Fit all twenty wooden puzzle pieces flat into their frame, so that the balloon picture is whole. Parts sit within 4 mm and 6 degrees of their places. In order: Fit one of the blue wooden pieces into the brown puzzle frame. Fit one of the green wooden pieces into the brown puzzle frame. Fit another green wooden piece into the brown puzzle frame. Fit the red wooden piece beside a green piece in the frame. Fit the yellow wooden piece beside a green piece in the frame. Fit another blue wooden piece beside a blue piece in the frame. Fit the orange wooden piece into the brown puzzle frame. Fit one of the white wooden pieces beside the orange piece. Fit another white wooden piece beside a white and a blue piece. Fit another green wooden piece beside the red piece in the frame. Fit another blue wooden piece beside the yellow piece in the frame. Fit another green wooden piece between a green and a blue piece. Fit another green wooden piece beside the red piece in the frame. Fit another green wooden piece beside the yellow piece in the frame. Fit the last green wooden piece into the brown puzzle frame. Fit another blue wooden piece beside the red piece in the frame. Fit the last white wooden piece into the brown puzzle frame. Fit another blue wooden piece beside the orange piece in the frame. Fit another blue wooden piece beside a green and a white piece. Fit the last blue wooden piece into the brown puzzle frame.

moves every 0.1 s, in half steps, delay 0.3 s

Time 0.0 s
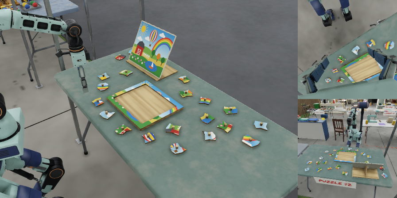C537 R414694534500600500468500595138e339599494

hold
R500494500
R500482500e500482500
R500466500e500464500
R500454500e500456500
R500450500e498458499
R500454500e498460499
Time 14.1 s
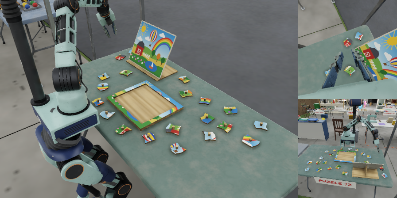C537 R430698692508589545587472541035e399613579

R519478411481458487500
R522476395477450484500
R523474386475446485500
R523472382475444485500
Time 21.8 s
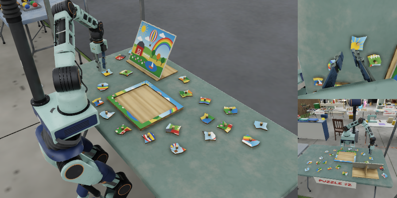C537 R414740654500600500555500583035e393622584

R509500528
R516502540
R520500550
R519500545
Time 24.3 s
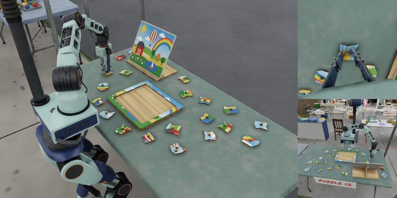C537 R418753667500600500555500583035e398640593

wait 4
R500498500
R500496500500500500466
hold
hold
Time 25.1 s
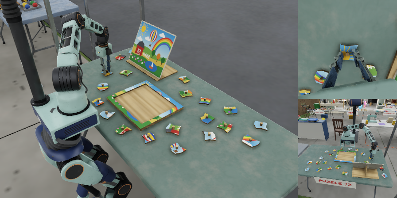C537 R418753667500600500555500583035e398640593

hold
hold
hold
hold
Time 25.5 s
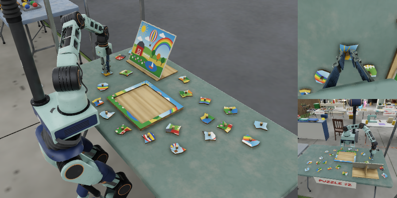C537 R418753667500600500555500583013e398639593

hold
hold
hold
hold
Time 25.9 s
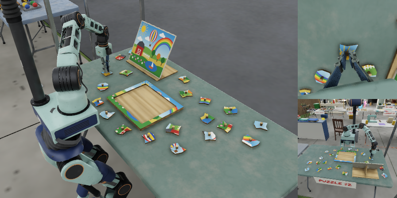C537 R418753667500600500555500583012e398639593

hold
R500484500500498500500
R502470499500492500500
R511458492500472500500
R525454483500450500500
R542456469500428500500
R557466456500414500500
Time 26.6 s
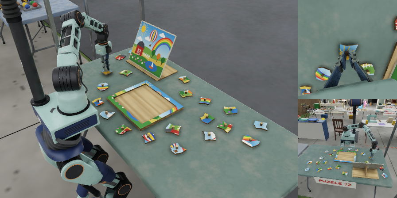C537 R419748666500600500547500588012e399635591

R567482449498410501500
R571494448497410499500
R571500448499408498500
R572498445500408500500
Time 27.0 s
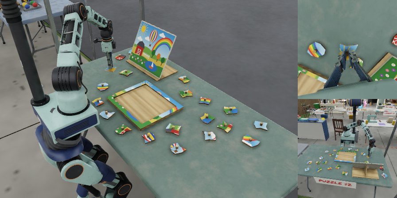C537 R430740657500600501489499599012e408623586

R572498445500410500500
R573500444500408500500
R572500445498408501500
R572500445497408499500
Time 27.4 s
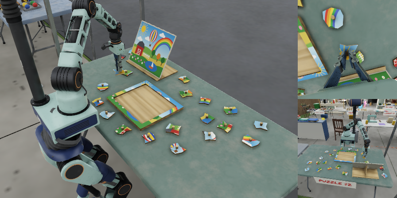C537 R445740645500600501429500570012e422616579

R572500445499408498500
R570500447500408500500
R572500445498408501500
R574500446498408501500
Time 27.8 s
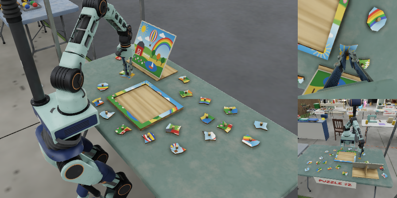C537 R461740633500600500400500509012e436613571

R568500448500412500500
R563500451500418500500
R550506463500434500500
R532516476500454500500
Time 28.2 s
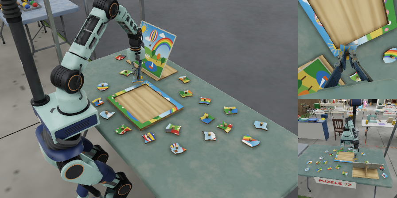C537 R476740621500600500417500444012e450611561

R513528491499476498500
R503534498
R500528500
R500516500
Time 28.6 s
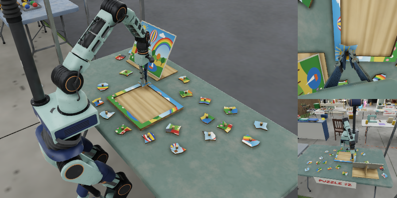C537 R483743615500600500443500418012e457614557

R500506500
R500502500
hold
hold
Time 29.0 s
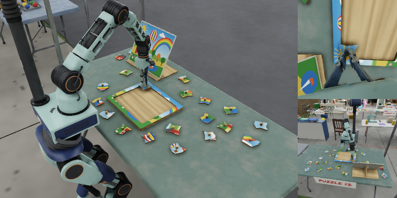C537 R483748615500600499443500418012e457616559

hold
R497500499
R494504499
R496506501
R500508500
R501508502
R499508503
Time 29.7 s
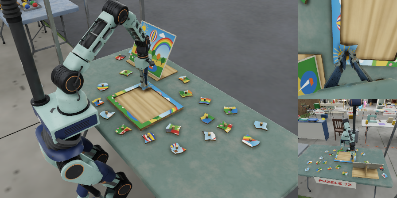C537 R482748615500600499443500418012e457616559

R499508503
R501508502
hold
R500502500
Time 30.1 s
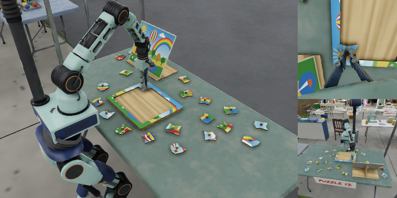C537 R482750616500600499443500418012e458617560

R500500500
hold
hold
hold
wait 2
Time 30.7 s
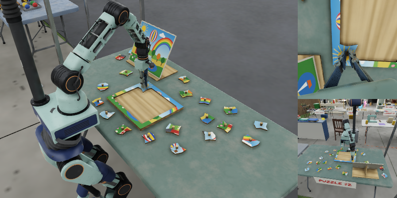C537 R482751616500600499443500418012e458618560

R500500500500498500522
hold
hold
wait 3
R500492500
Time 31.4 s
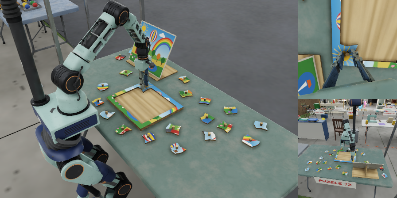C537 R482751616500600499444500417034e458618560

R500478500
R508462494500506500500
R522446482500516500500
R544446462500526500500
R570464439500536500500
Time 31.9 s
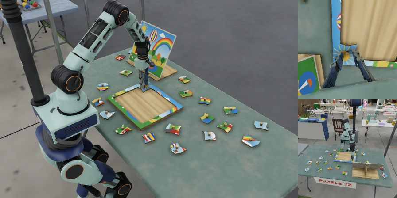C537 R483748616500600499443500418034e457615558

R588484424501540502500
R595496419501542502500
R598498420500544500500
R598500420500544500500
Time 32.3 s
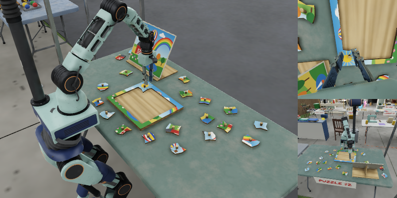C537 R494738606500600500427500432034e459610549

R597502418500542500500
R597502418500542500500
R597500418499542498500
R593500421499542498500
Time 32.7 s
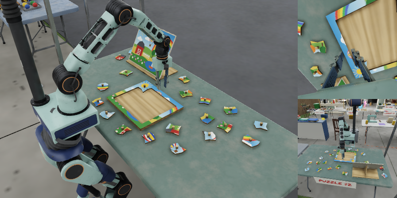C537 R515738588500600500409500459034e467612540

R595500419499542498500
R595500419500542500500
R596500421500542500500
R595500419499542498500
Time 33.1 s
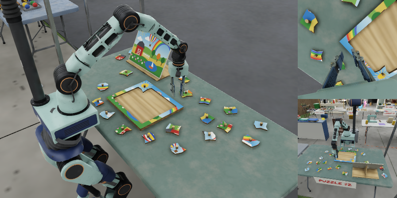C537 R535738570500600500401500490034e474617534

R588500427501540497500
R576500435501534497500
R561500448500526500500
R544500462500520500500
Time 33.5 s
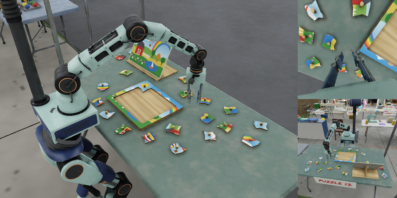C537 R555738552499600500402499521034e483628527

R526500477499512498500
R511500492
hold
hold
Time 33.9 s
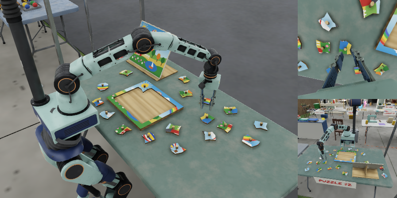C537 R567738541499600500408499539034e488636524

hold
R500500500
hold
hold
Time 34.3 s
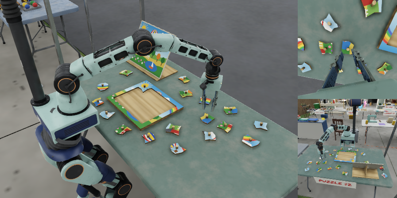C537 R568738541500600500408500540034e488636524

R500518500
R500536500
R500554500
R500558500
R500550500
R498534501
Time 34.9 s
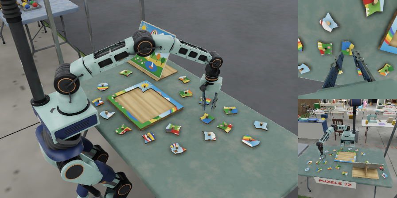C537 R568743541500600500408500540034e489640524

R500518500
R500506500
hold
R500498500502502499466
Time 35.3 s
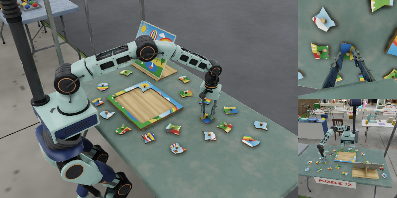C537 R568753541500600500408500540034e490645525

R500500500
R500500500500500500500
hold
hold
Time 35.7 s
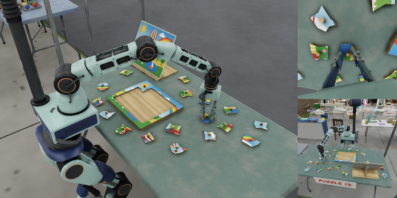C537 R568753541500600500408500540032e490644524

hold
hold
hold
R500484500500502500500
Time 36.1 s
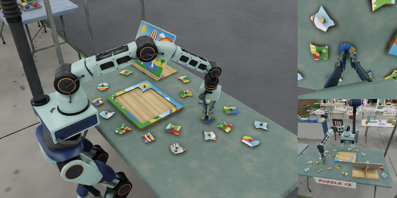C537 R568753541500600500408500540013e490644525

R496468501500506500500
R476450500500520500500
R451446500500538500500
R420454500500552500500
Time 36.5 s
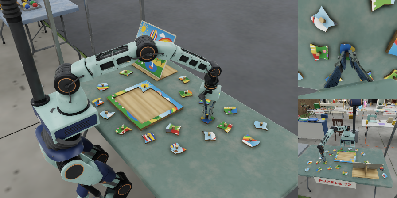C537 R568751541500600500409500541012e489642525

R392474499499560503500
R378488497499566503500
R374496497499568503500
R372502499499566503500
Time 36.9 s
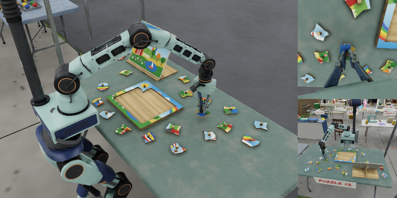C537 R555741541501600500425501567012e479621527

R374502497499566503500
R375500499501566504500
R372500499501566504500
R377502498499566503500
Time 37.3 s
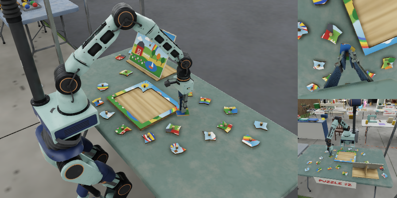C537 R528740541502600500467500594012e464605531

R378502497499564503500
R394500498499556503500
R411502498499548503500
R437508500499536503500
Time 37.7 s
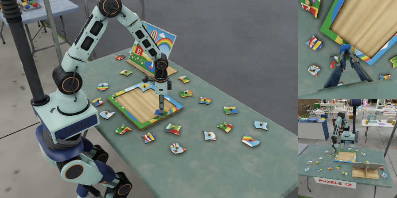C537 R501740541501600500517499599012e450596535

R463516499499522503500
R483528500498512501500
R496534501
R501526502
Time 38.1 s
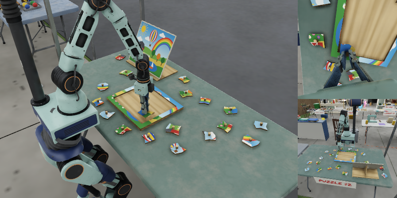C537 R484741541501600500547500588012e444593537

R501514502
R500506500
hold
hold
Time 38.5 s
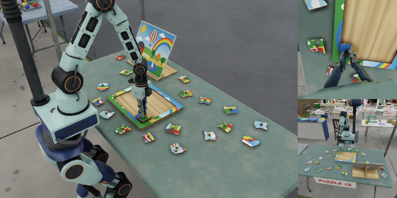C537 R482747541500600499550501587012e448596539

hold
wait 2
R496498501
hold
R497500499
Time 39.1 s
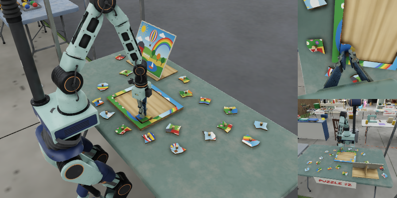C537 R482748541500600499550500587012e448596539

R500506500
R500508500
R500508500
R501508497
